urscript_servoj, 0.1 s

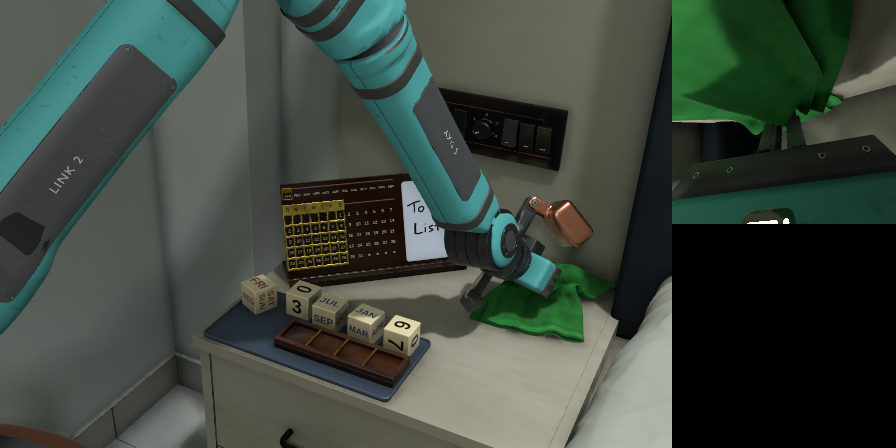R joints 43 40 107 -24 -18 17, 761 -605 19, 64 -42 -64, 54 84 0, 8. Camera -388 -588 706, 85 24 -47, 28 -96 1
servoj([0.7429, 0.7014, 1.8639, -0.4212, -0.3201, 0.2892])
rq_move(236)

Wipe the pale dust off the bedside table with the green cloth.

servoj([0.7226, 0.7015, 1.8725, -0.3674, -0.3202, 0.2491])
rq_move(243)
